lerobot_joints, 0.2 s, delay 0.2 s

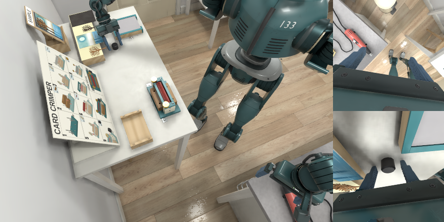R joints 85 92 -121 58 -40 73 58, 282 -627 19, 17 46 -87, -94 34 -1, 59. L joints 96 53 -88 91 -87 96 -142, 498 299 202, 0 0 -100, 0 -100 0, 110. Torso joints 431. Base. Camera 761 78 832, -37 -27 -89, -61 79 1
{"right_j1.pos": 84.9, "right_j2.pos": 91.9, "right_j3.pos": -121.3, "right_j4.pos": 58.0, "right_j5.pos": -39.6, "right_j6.pos": 72.7, "right_j7.pos": 57.8, "right_grip.pos": 54, "left_j1.pos": 95.7, "left_j2.pos": 53.4, "left_j3.pos": -88.2, "left_j4.pos": 90.9, "left_j5.pos": -86.5, "left_j6.pos": 96.1, "left_j7.pos": -142.2, "left_grip.pos": 100, "t1.pos": 430.5, "forward.pos": 0.0, "left.pos": 0.0, "turn_left.pos": 0.0}

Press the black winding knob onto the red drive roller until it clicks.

{"right_j1.pos": 84.5, "right_j2.pos": 91.5, "right_j3.pos": -121.6, "right_j4.pos": 57.2, "right_j5.pos": -38.7, "right_j6.pos": 73.2, "right_j7.pos": 57.0, "right_grip.pos": 18, "left_j1.pos": 95.7, "left_j2.pos": 53.4, "left_j3.pos": -88.2, "left_j4.pos": 90.9, "left_j5.pos": -86.5, "left_j6.pos": 96.1, "left_j7.pos": -142.2, "left_grip.pos": 100, "t1.pos": 430.4, "forward.pos": 0.0, "left.pos": 0.0, "turn_left.pos": 0.0}
